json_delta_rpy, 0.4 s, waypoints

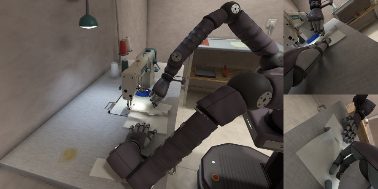R 643 67 759, 43 0 -91, 0 100 0, 3, tips 16 28 122, 16 56 123, 7 35 79, -9 32 70, -22 32 63. L 630 357 710, -1 -32 -95, -11 94 -31, 32, tips 61 -118 83, 27 -159 110, 4 -171 116, -18 -161 111, -41 -136 96. Camera 510 798 1261, 23 -83 -51, -96 -27 0

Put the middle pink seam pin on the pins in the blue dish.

{"right": {"position": {"x": -0.2, "y": -8.5, "z": -1.7}, "rotation": {"roll": 0.0, "pitch": 0.0, "yaw": 1.7}, "thumb": {"thumb_x": 0.2, "thumb_y": -1.1, "thumb_z": 0.4}, "index": {"index_x": 0.3, "index_y": 0.6, "index_z": 0.6}, "middle": {"middle_x": -0.1, "middle_y": 0.1, "middle_z": 0.1}, "ring": {"ring_x": 0.4, "ring_y": -0.2, "ring_z": -0.4}, "little": {"little_x": 0.1, "little_y": -0.5, "little_z": -0.1}}, "left": {"position": {"x": -1.5, "y": 2.4, "z": -7.7}, "rotation": {"roll": 2.7, "pitch": 0.9, "yaw": 0.1}, "grip": 0.14, "thumb": {"thumb_x": 0.2, "thumb_y": -0.4, "thumb_z": 0.3}, "index": {"index_x": 0.1, "index_y": 0.1, "index_z": 0.2}, "middle": {"middle_x": 0.0, "middle_y": 18.9, "middle_z": 17.2}, "ring": {"ring_x": -0.1, "ring_y": 0.2, "ring_z": 0.4}, "little": {"little_x": -0.1, "little_y": 0.0, "little_z": 0.0}}}
